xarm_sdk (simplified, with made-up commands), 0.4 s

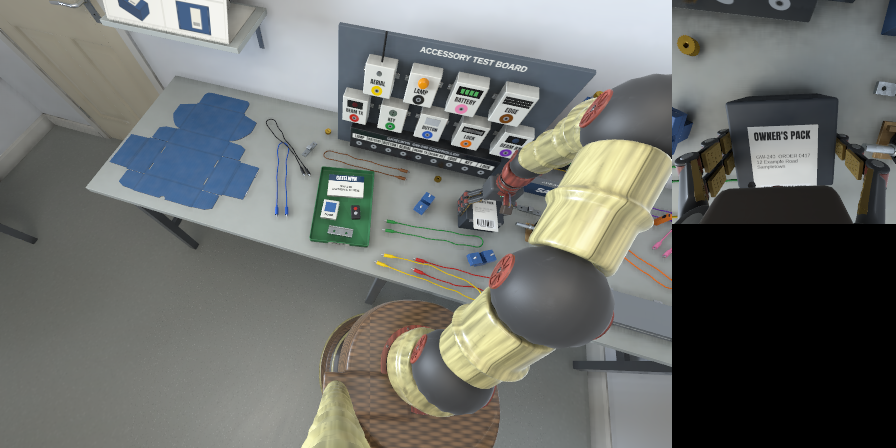R 519 -271 37, 0 0 -100, -11 -99 0, 120. Base. Camera 41 190 908, 43 2 -90, 5 -100 0
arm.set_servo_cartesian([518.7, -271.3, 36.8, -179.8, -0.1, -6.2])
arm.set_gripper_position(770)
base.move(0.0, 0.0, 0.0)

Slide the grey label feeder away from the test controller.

arm.set_servo_cartesian([518.0, -271.8, 42.5, -179.9, 0.0, -6.2])
arm.set_gripper_position(848)
